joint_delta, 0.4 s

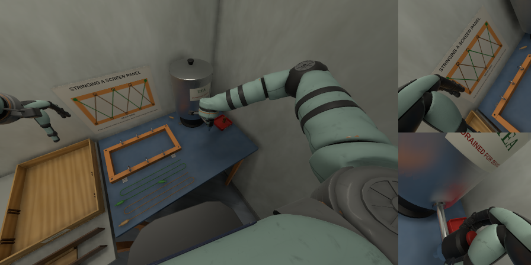R joints 86 51 -104 98 -153 83 -86, 533 -228 154, 0 -1 -100, 80 -60 0, 48, tips 13 9 105, 21 69 105, 5 70 106. L joints 57 83 -40 121 95 -90 81, 468 292 356, 0 0 -100, -100 0 0, 81, tips 13 10 103, 18 -89 104, 3 -90 105. Torso joints 323. Head -17 49. Camera 94 -22 666, 59 -20 -79, -30 -95 2

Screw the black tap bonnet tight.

R477618485527583063205501t500499500i500501500m500500499 L500499500499500500499500
